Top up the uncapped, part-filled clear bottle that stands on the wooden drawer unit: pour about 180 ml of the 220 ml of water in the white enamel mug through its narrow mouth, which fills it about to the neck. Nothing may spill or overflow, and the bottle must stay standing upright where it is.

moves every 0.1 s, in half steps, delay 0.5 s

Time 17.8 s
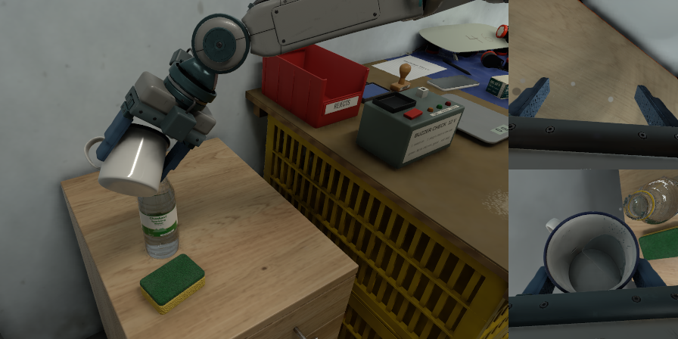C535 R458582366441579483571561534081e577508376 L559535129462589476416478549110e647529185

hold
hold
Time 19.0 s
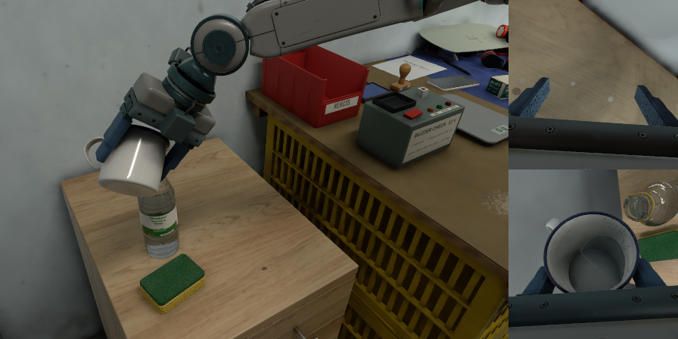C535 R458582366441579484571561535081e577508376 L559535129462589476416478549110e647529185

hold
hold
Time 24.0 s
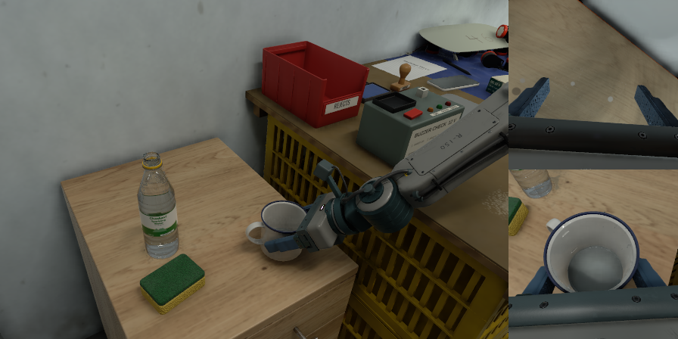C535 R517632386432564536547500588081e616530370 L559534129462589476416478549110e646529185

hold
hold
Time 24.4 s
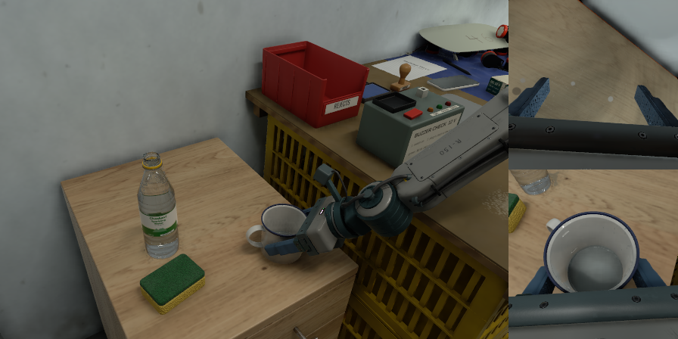C535 R518633386432564536547500588081e616531369 L559534129462589476416478549110e646529185

hold
R503494498
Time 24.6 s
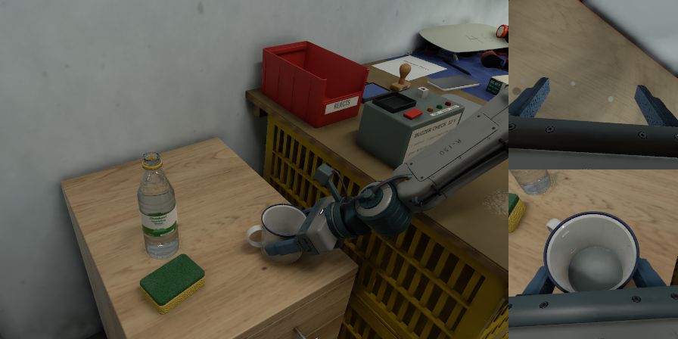C535 R518633386432564536547500588081e616531369 L559534129462589476416478549110e646529185

R507490496
R515482493
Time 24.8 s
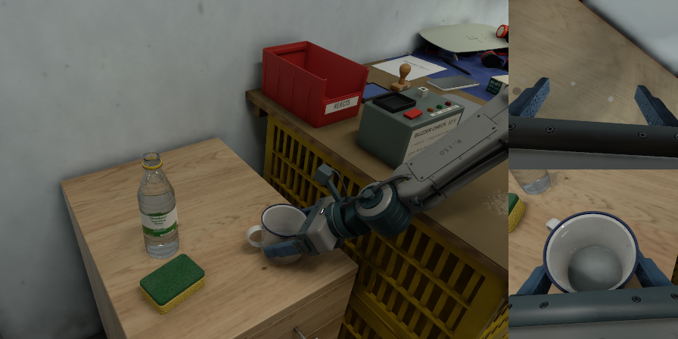C535 R518633386433564536547500588102e616531369 L559535129462589476416478549110e646529185

R524470490
R533460484
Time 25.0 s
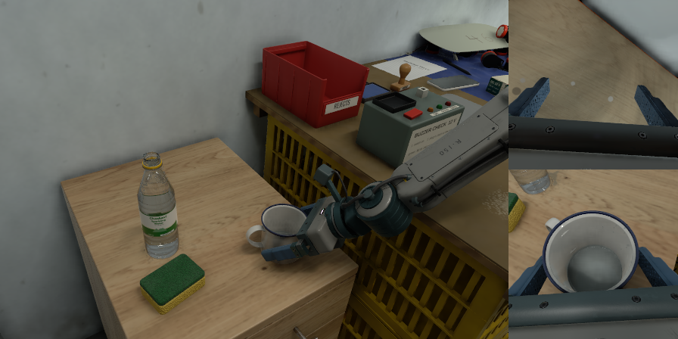C535 R518634386433564536547500588110e616531369 L559534129462589476416478549110e646529185

R541452479
R544444477
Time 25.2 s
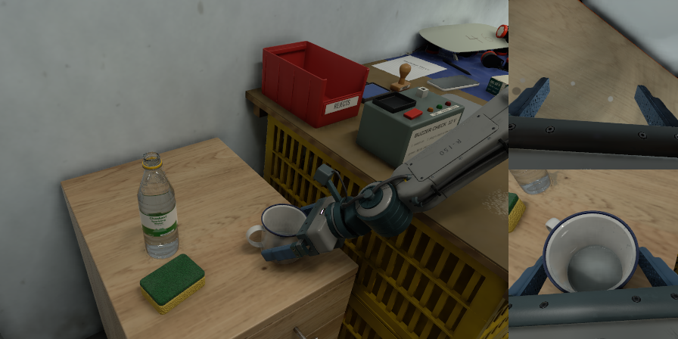C535 R518633386432564536547500588110e616531369 L559534129462589476416478549110e646529185

R544438477
R538438478
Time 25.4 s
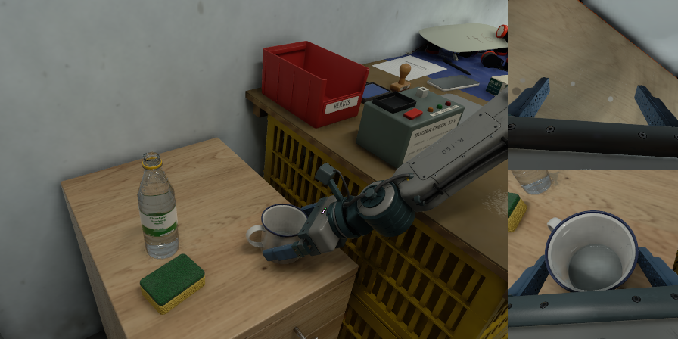C535 R519632385433564536547500588110e617530370 L559535129462589476416478549110e646529185

R533446482
R526456486
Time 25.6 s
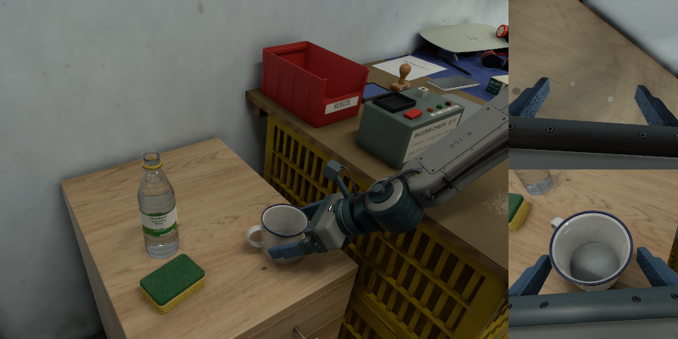C535 R521629384433564536547500588110e621529373 L559534129462589476416478549110e646529185

R518468491
R511480495
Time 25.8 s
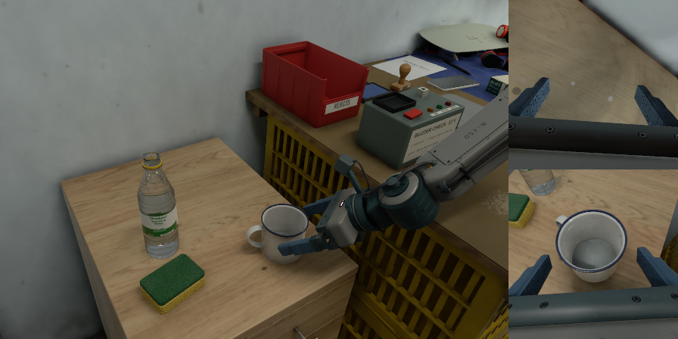C535 R525625382433564536547500588110e625526378 L559534129462589476416478549110e646529185

hold
R503496498
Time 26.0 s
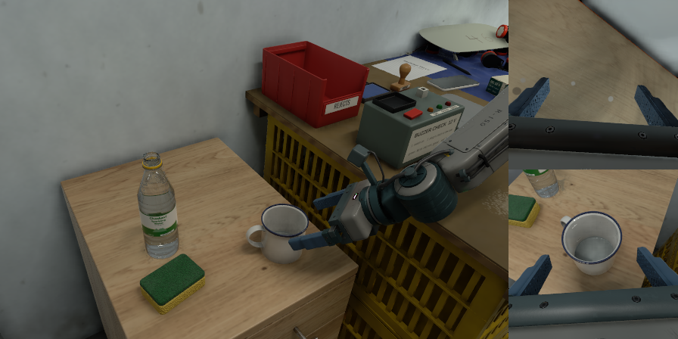C535 R529619380433564536547500588110e629522382 L559534129462589476416478549110e646529185

hold
hold
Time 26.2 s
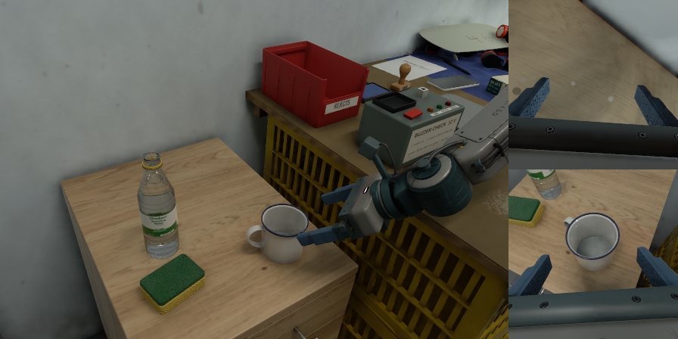C535 R532615379433564536547500588110e632520385 L559534129462589476416478549110e646529185

hold
hold
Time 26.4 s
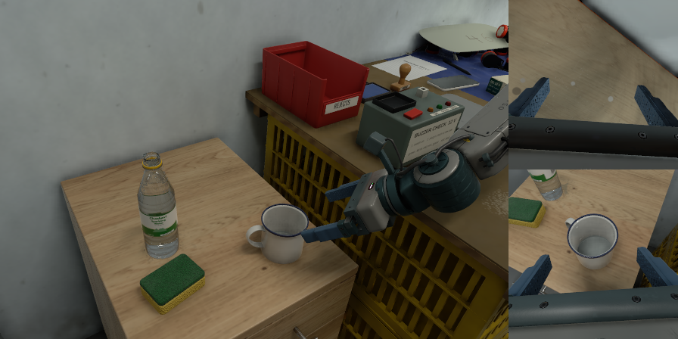C535 R533613378433564536547500588110e632518387 L559534129462589476416478549110e646529185

hold
hold
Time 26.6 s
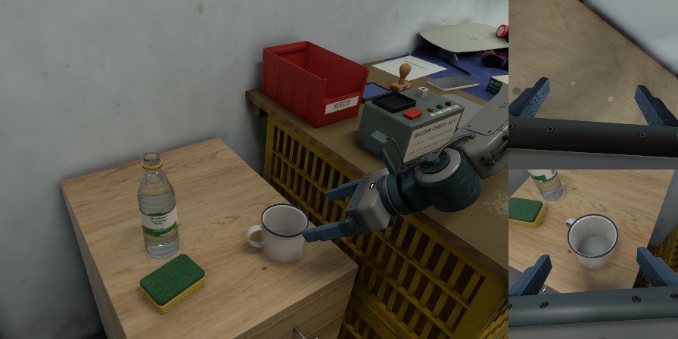C535 R533613378432564536547500588110e632518387 L559534129462589476416478549110e646529185

hold
hold
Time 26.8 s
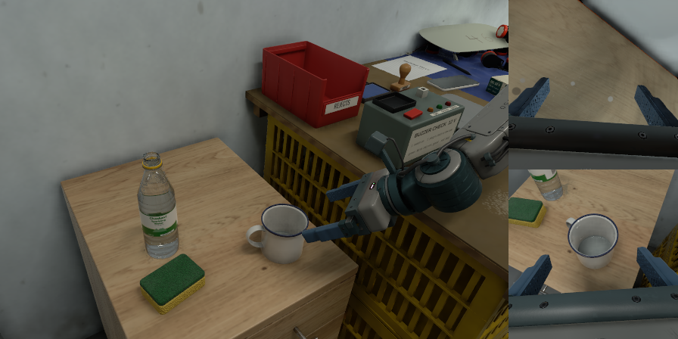C535 R533613378432564536547500588110e633518387 L559534129462589476416478549110e646529185

hold
hold
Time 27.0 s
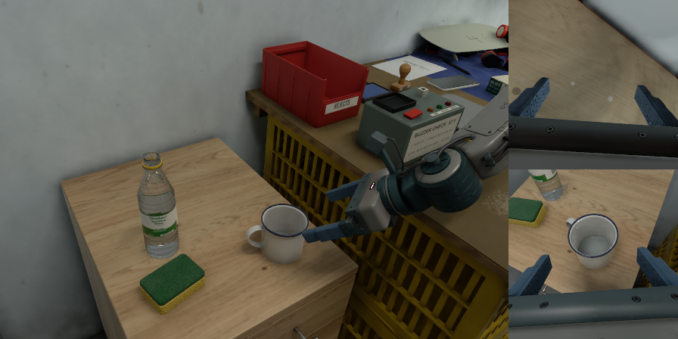C535 R533613378432564536547500588110e633518387 L559534129462589476416478549110e646529185

hold
hold
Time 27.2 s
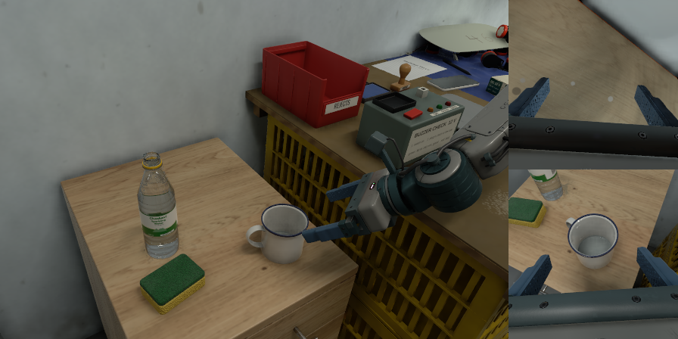C535 R533613378432564536547500588110e633518387 L559534129462589476416478549110e646529185

hold
hold
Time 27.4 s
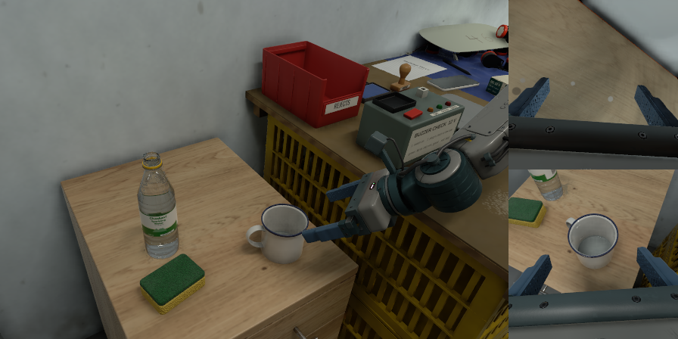C535 R533613378432564536547500588110e633518387 L559534129462589476416478549110e646529185

hold
hold
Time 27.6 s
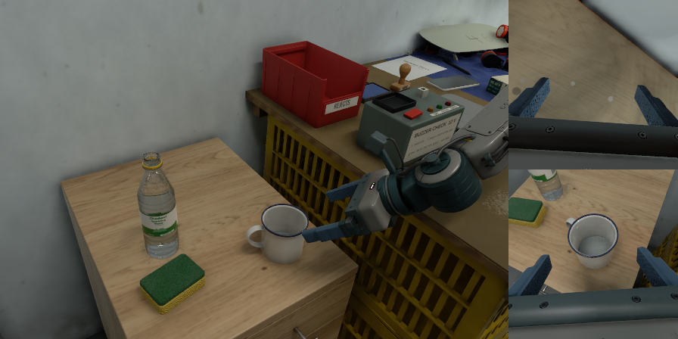C535 R533613378432564536547500588110e633518387 L559534129462589476416478549110e646529185

hold
hold
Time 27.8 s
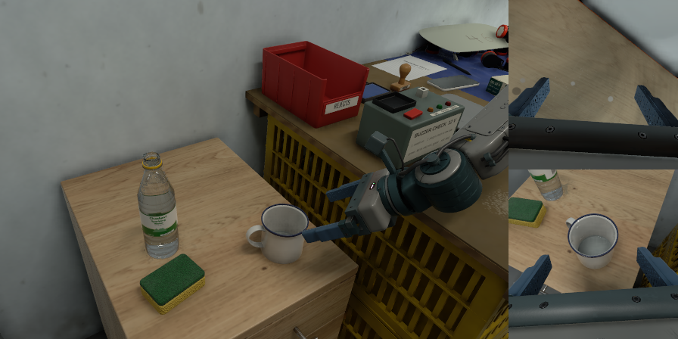C535 R533613378432564536547500588110e633518387 L559534129462589476416478549110e646529185

done
